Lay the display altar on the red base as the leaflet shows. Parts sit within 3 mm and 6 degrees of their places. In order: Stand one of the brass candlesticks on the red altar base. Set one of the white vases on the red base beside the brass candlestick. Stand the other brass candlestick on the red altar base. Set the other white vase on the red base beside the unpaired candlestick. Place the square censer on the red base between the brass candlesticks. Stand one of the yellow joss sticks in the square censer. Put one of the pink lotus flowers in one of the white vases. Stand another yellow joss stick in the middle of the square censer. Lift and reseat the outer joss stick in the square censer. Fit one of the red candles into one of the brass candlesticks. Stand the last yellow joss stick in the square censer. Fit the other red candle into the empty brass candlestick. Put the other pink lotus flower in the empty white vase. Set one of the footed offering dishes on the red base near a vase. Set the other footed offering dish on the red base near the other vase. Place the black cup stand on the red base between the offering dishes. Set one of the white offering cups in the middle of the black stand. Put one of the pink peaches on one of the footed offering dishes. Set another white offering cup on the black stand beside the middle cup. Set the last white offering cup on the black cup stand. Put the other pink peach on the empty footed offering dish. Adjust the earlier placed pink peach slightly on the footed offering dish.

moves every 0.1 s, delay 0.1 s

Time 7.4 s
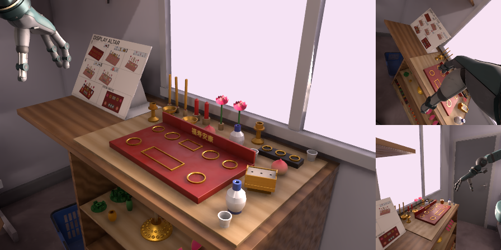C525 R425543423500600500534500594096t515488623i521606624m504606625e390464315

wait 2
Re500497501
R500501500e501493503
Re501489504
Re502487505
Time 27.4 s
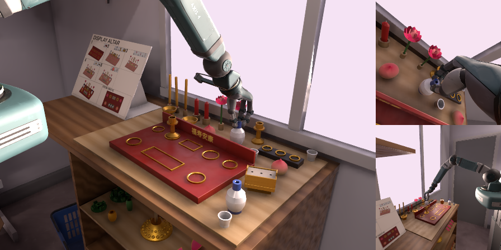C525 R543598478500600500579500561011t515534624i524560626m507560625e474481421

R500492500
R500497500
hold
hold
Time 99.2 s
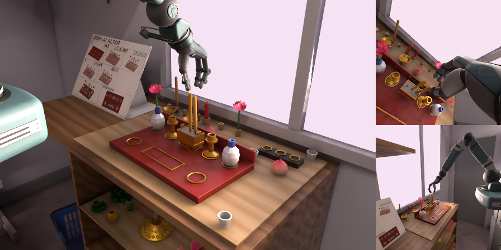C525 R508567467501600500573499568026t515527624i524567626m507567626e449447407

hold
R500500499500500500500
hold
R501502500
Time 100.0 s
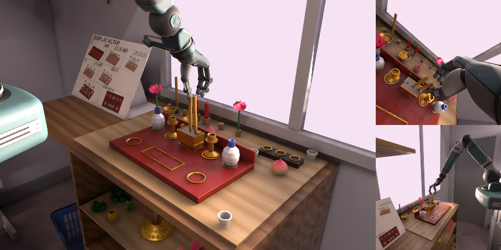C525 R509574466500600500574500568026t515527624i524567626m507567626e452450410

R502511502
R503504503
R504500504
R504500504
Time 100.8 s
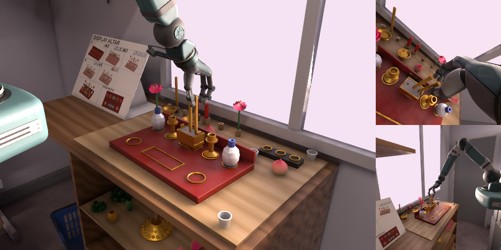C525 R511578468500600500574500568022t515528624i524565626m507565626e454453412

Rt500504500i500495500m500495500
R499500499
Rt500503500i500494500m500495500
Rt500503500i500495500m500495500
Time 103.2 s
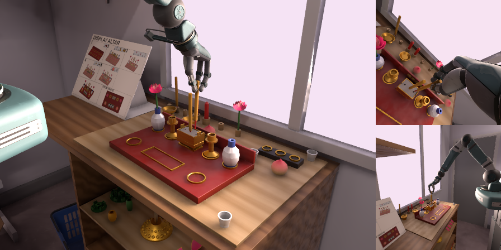C525 R511569469503600495568502573002t515536624i525552626m507553626e450449409

R500501500
hold
hold
hold
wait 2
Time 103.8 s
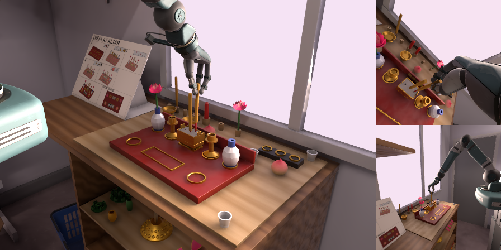C525 R511569469503600495568502573002t515536624i525552626m507553626e451449409

R500503500
R500507500
R501508500
R501506500
R500504500
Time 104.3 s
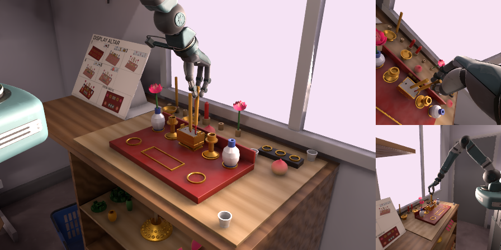C525 R511572469503600495568502573002t515536624i525552626m507553626e452450410

R500503500
R500502500m499497498
R500501500
hold
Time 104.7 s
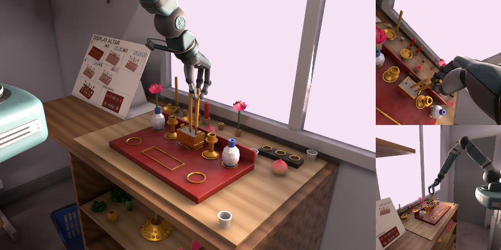C525 R511573469503600495568502573001t515536624i525552626m506552626e452451411

hold
R500503500
R499507499500499499500
R498508497500498498500
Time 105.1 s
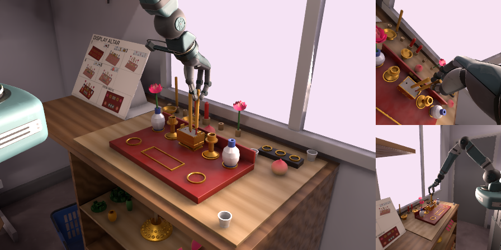C525 R511575469503600495568501574001t515536624i525552626m506552625e453452411

R497508496500498498500
R497507497
R499505499
R500503500
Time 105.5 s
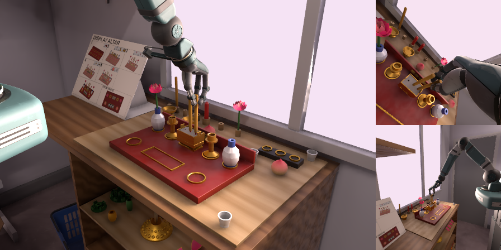C525 R510578468505600495566500575001t515536624i525552626m506552625e454453412

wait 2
Rt500502500i499499500m500499500
Rt500501500i500501500m500500501
Rt500498500i500502500m500502500
Rt500496499i501505500m500504499
Rt500491500i501512500m500513500
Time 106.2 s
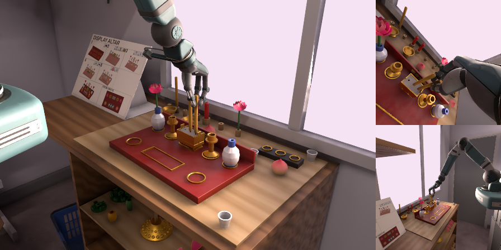C525 R510578468505600495566500575005t515534624i525555626m506554625e454453412

Ri499511500m500512500
Rt500498500i499506500m500507500
hold
R500494500
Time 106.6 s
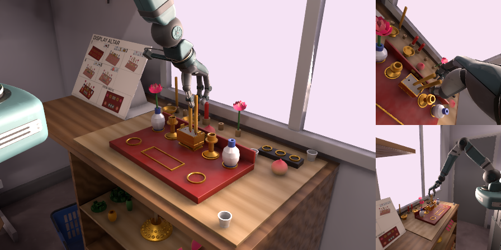C525 R510578468505600495566500575021t515529624i524565626m506565625e454453412

R500484500
R494477506500498500500t500495500i500505500m500505500
R483476518500495500500
R476485530500493500500
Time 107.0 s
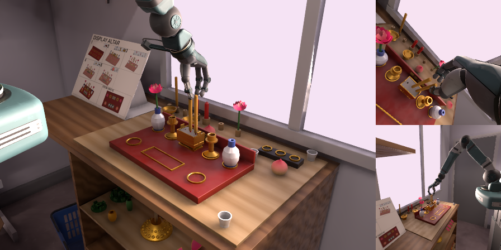C525 R506570471505600495564500577027t515526624i524568626m506568625e449448410

R473500538501492501500t500498500
R474512543501492501500
R478518546501493501500
R484520547501495502500
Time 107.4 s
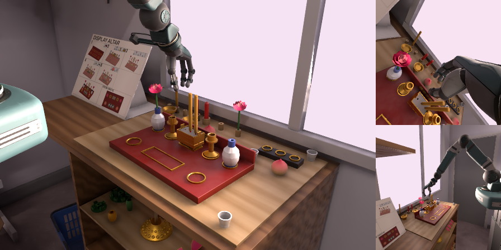C525 R496573489505600497554500584030t515524624i524569626m506570625e447453419

R491521548501496502500
R499522548502497501500
R507522547502499501500
R515521545502501501500
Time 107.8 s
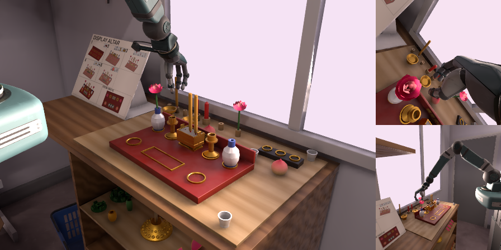C525 R496582510502600498551501586031t515524624i524570626m506570625e450467432

R521520543502502501500
R526520540501502501500
R530519537501502501500
R528516529501502500500
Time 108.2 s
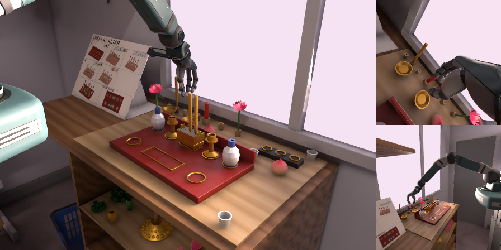C525 R506591528500600499553501585031t515524624i524570626m506570625e455487441

R521513519502502500500
R513508510
hold
R502500500
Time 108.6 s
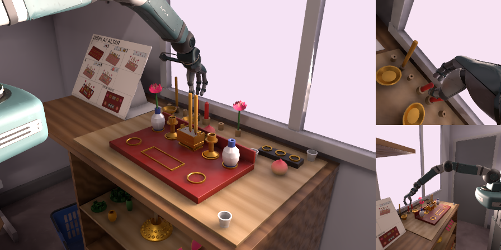C525 R512595533500600500554500584031t515524624i524570626m506570625e458498443

hold
R501500500500500500500
hold
hold
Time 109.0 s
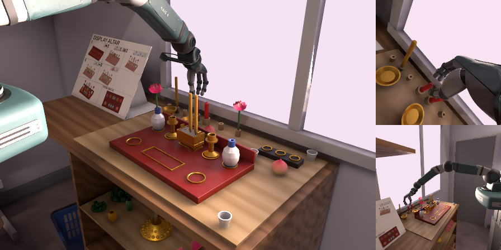C525 R512595533500600500554500584031t515524624i524570626m506570625e458498443

R500509499
R500519498t500504500i500496500m500496500
R500521499t500504499i499496499m500498499
R500517500t500504500i500497500m500497500
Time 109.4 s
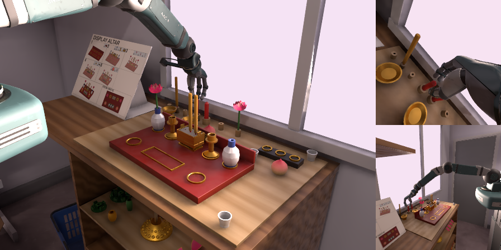C525 R512601533500600500554500584025t515527624i524567626m506567625e459502444

R500510499t500503500i500498500m500499500
Rt500501500i500499500m500498500
R500500500t500502500i500498500
Rt500503500i500495500m500496500
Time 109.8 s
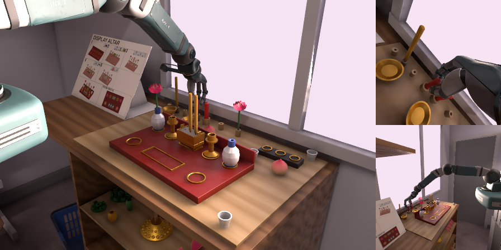C525 R512604533500600500554500584021t515529624i524565625m506565625e459504444

Rt500503500i500495500
Rt500503501i500494500m500496501
Rt500503500i500494500m500496500
Rt500504500i500494500m500495500
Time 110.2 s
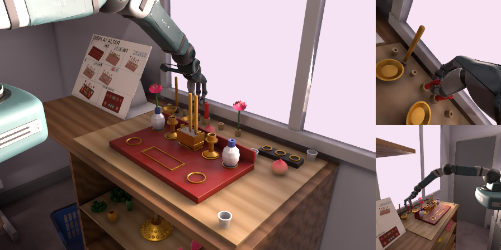C525 R512604533500600500554500584012t515532625i524558626m506561625e459504444

Rt500501500i500499500m500495500
Rm500495500
Rt500505499i499496499m500499499
Rt500508498i499494499
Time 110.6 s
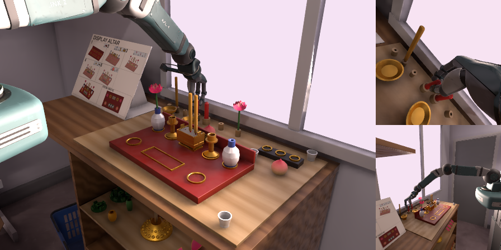C525 R512604533500600500554500584009t515532625i524557626m506557626e459504444

Rt500507498i499495499
R500499500
R500492500m500498499
R500485500t501505499
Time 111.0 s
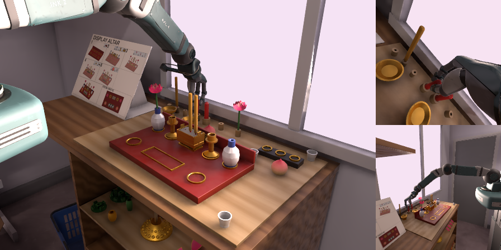C525 R512602533500600500554500584008t514534624i524556626m506559625e459503444

R500483499
R500485500
R500492500
R500497500
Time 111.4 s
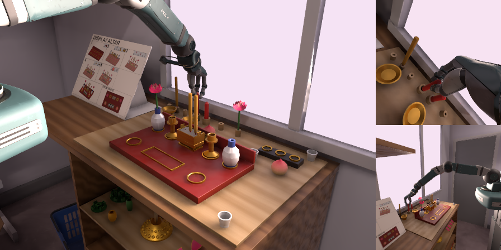C525 R512597533500600500554500584008t514534625i524555626m506558625e458498443

Rt502506498
hold
R500499499m500497499
R497494492i499496498
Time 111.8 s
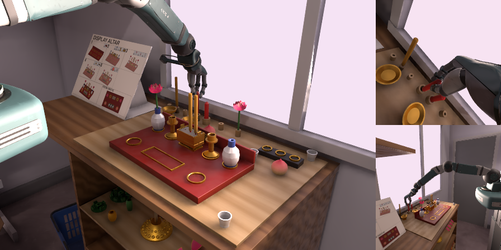C525 R512596533500600500554500584008t515534624i524555626m506558625e458498443

R493487484
R487481473
R482479463500501500500
R480480457t501507498
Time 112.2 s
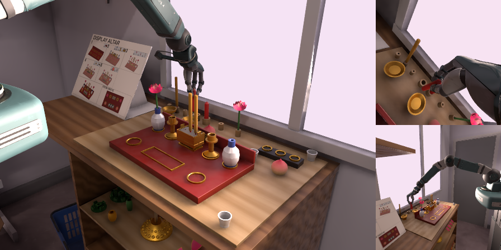C525 R507589522501600500555499583008t515534624i524555626m506558625e456481438

R479481455
R479482455499500500500
R479483455499500499500
R479485456
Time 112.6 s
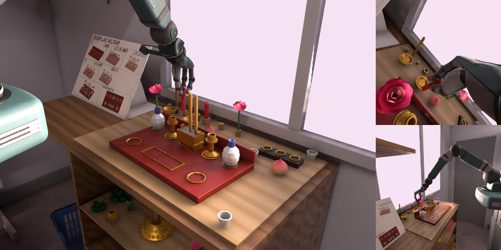C525 R498581502502600501556498583008t515534624i524556626m506558625e450463428

R481488459499501500500
R486496469
R492503482
R497504492
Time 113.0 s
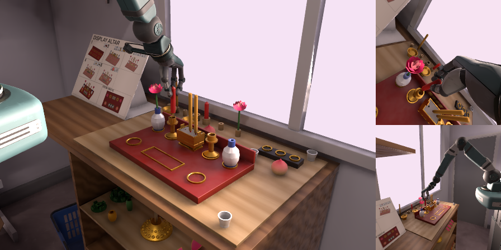C525 R491579488503600500556499583008t515534624i524556626m506558625e447455421

hold
hold
hold
R501503500500501500500
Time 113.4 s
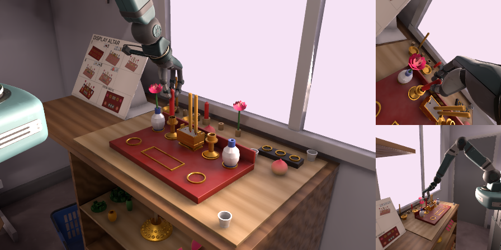C525 R491579488502600500556499583008t515534624i524556626m506558625e447455421

R501506500
R501506500
R500506500
R498508499500498498500
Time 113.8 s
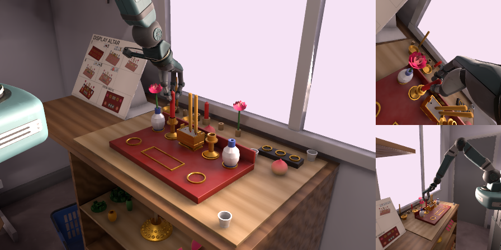C525 R491582488502600500557499582008t515534624i524556626m506558625e448456422

R497509499500496497500
R498508499500497498500
R499505500
R500503500
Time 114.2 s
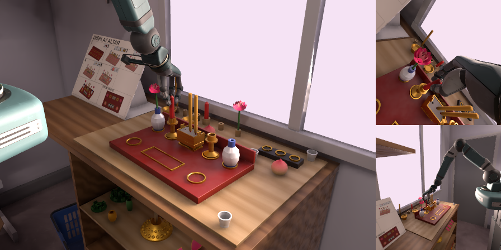C525 R491585488505600500554497584008t515534624i524556626m506558625e449458424

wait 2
Rt501505499i499497499
Rt500502500i500499500m500499500
Rt500499500i500501500m500501500
Rt500497500i500503500m500503500
Rt500495500i500505500m500505500
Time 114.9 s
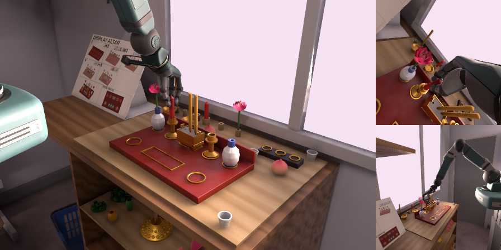C525 R491585488505600500554497584010t515533625i525557626m506559625e449458424

Rt500492500i500512500m500509500
Rt500496500i500509500m500506500
Ri499505500
hold
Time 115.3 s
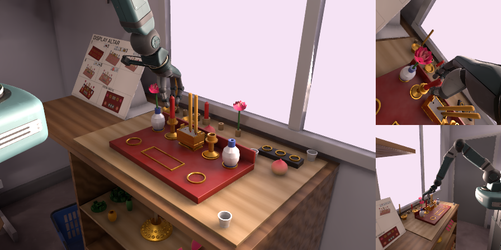C525 R491586488505600500554497584026t515526625i524567626m506567625e449458424

hold
R500498500
R500489500
R500478501
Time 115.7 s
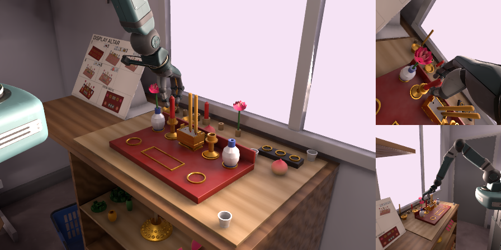C525 R491585488505600500554497584026t515527624i524567626m506567625e448457423

R500467507
R500463516500498500500
R501472532500497500500
R502486547500496501500
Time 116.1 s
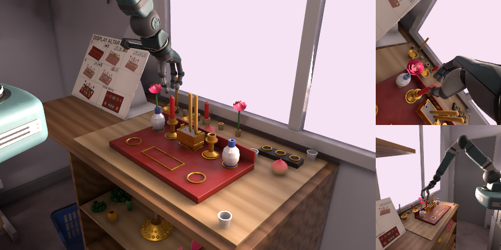C525 R491571493505600500552497585026t515527625i524567626m506567625e444452420

R502496554500496502500
R502500554500497502500
R501501553501497501500
R501502554501497501500
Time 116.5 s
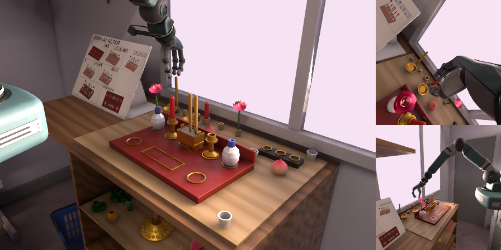C525 R492569516503600500548499588026t515527625i524567626m506567625e445463431

R502505554501498501500
R501509553501498501500
R501513550500498501500
R501517546500498501500
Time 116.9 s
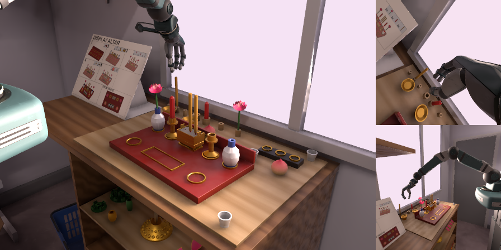C525 R492572539501600500544500590025t515527625i524567626m506567625e447481443

R501519531
R500518516
R500511506
hold
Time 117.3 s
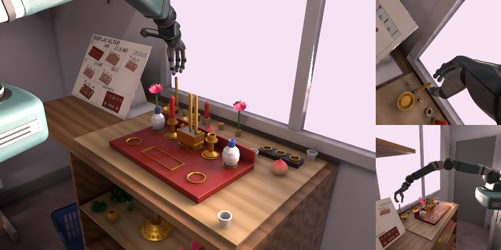C525 R493579551500600499543501590025t515527624i524567626m506567625e448496448

hold
hold
R500510500
R500520500t500504500i500495500m500496500
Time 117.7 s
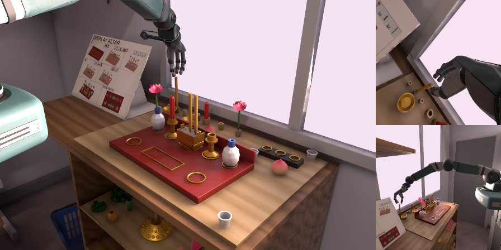C525 R493580551500600500543500590025t515527624i524567626m506567625e448497449

R501522501t500505499i500496499m500498499
R501519501t500503500m500497500
R500511500t500503499i500498499
Rt500500501i500499500
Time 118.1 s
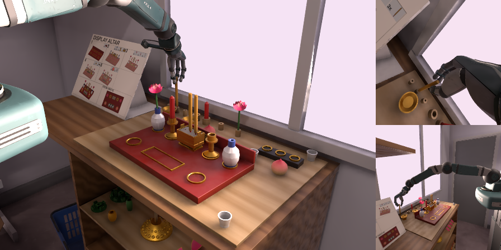C525 R493589551500600500543501590018t515531624i523563625m506564625e449503450

Rt500502499
Rt500503500i500497500m500495500
Rt500504500i500496500
Rm500495500
Rt500503500i500496500m500495500
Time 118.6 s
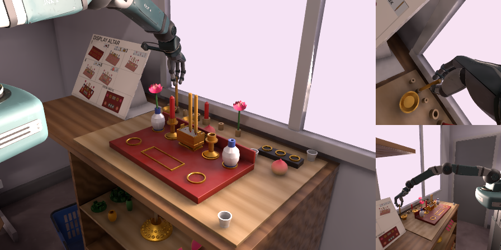C525 R493589551500600500543500590010t515534624i524559625m506559625e449503450

Rt500504500i500496500m500495500
Rt500504500i500496500m500495500
Rt500501500i500500499m500499500
Rt500502499i500499499m500500499
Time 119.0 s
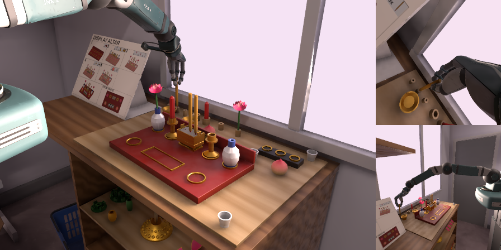C525 R493589551500600500543500590003t515537625i524556626m506554626e449503450

R500499500
R500491500t501504499i500497500m500498499
R500483499
R500480499
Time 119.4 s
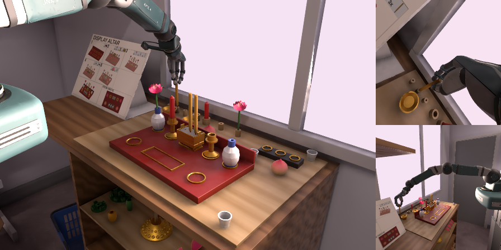C525 R493586551500600500543500590003t515537624i524556625m506554625e449500449

R500483499500500500500i499497499
R500489500
hold
hold
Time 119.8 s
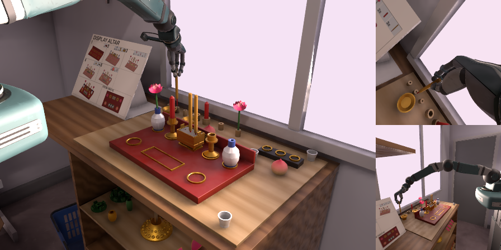C525 R493580551500600500543500590002t515538624i524556625m506553625e448496448

hold
R501494492500501500500
R503487481500502500500
R504482467500503500500
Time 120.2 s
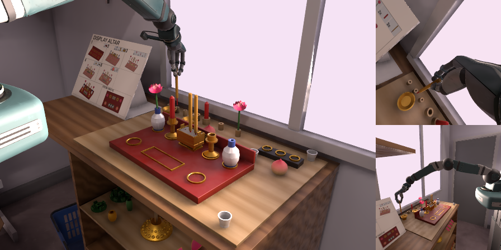C525 R493578547500600500544500590002t515538624i524556625m506553625e448490446

R506482456500504500500
R507484450500505500500
R507486448500506501500m500500501
R507488447500506501500
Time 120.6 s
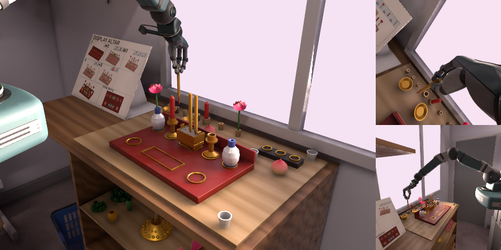C525 R496570526500600501551499586002t515538624i524556625m506553625e448469435

R507488447500506501500
R508489447500507501500
R509490446500507501500
R508492446500508501500
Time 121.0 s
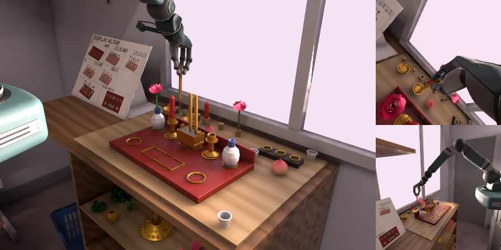C525 R499566503500600503559498580002t515538624i524556625m506553626e447455422

R508494446500508501500
R508500448499508500500
R508506452499507500500
R506512467499505500500
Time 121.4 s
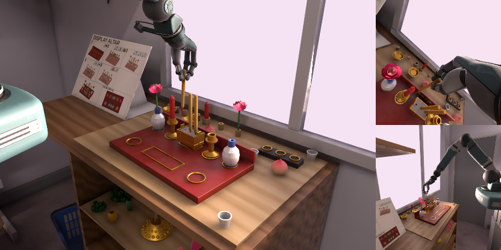C525 R501565481499600503568498573002t515538624i524556625m506553626e446448412

R504515483499503500500
R502511494
R502504499
hold
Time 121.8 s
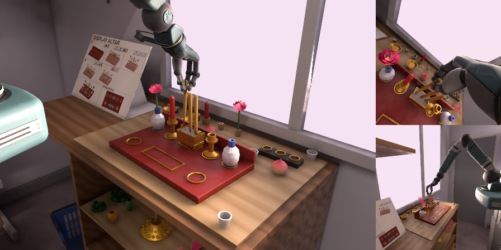C525 R502570477499600503570499571002t515538624i524556625m506553626e448449412

hold
hold
R500500500
hold
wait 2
